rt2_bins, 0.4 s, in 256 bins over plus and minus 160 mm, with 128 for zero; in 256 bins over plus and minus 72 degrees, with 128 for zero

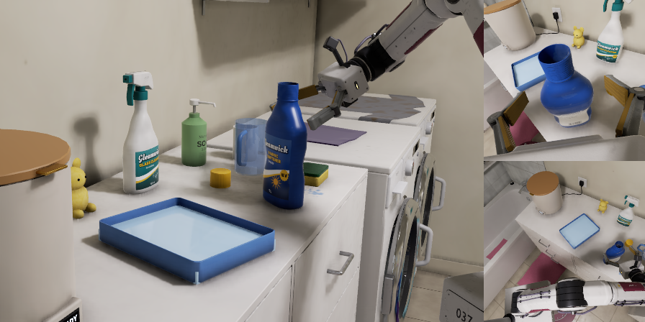R 196 -570 1049, 87 6 -48, 7 -100 0, 144. Camera 812 635 1322, -38 -89 -26, -92 38 3

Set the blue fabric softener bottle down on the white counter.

0 161 144 189 126 148 136 0
